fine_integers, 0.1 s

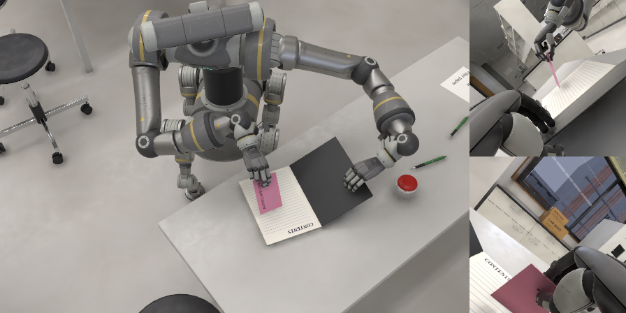R 633 234 122, 39 22 -90, 78 44 44, 0, tips 13 33 103, 19 44 105, 5 45 104, -9 35 48, -18 35 44. L 567 498 73, 18 -31 -93, -47 80 -36, 24, tips 13 -21 105, 18 -58 105, 4 -58 105, -11 -59 102, -23 -60 92. Camera 1526 327 1405, -60 -12 -79, -15 99 -4
63259,23431,12209,14327,24671,5747,0,1257,3296,10316,1946,4446,10461,471,4511,10444,-853,3511,4819,-1827,3475,4363,56655,49813,7287,-7883,28930,-5345,2441,1269,-2056,10466,1754,-5753,10510,373,-5763,10537,-1060,-5854,10202,-2276,-6004,9183

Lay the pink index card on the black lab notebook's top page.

63464,25583,12031,14522,24792,5470,0,1293,3768,10241,1922,4184,10390,498,4317,10338,-859,3523,4811,-1797,3479,4349,56638,49786,7291,-7887,28936,-5349,2416,1256,-2039,10437,1750,-5790,10526,373,-5795,10515,-1051,-5853,10175,-2282,-6049,9182
